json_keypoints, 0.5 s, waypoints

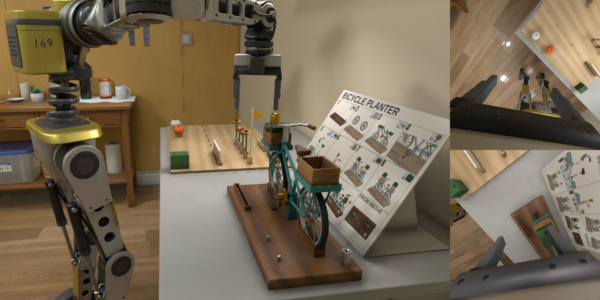R 295 -525 246, -3 -3 -100, 67 -75 0, 86. L 354 197 381, 0 0 -100, 0 -100 0, 110. Base. Camera -334 -1144 404, 62 73 -30, 76 -65 1
{"right": {"points": [298.6, -521.6, 366.3, 259.4, -485.5, 246.5, 329.7, -564.4, 246.3]}, "left": {"points": [354.4, 196.9, 501.4, 354.5, 132.0, 381.4, 354.3, 262.0, 381.4]}, "base": [0.0, 0.0, 0.000]}

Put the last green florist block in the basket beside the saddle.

{"right": {"points": [295.8, -401.5, 315.2, 271.7, -350.7, 196.8, 287.3, -455.2, 195.9]}, "left": {"points": [354.4, 197.1, 501.4, 354.5, 132.1, 381.4, 354.3, 262.1, 381.4]}}
